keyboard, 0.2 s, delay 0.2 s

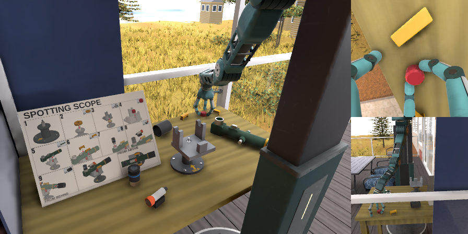R 184 571 1183, -1 100 0, -22 0 -98, 62, tips 0 -62 154, 24 14 153, -24 14 153. Base. Camera 589, 2 46 89, 100 -4 0

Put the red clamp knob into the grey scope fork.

> r3 x9 thumb 0 -6 -1 middle 2 -1 0
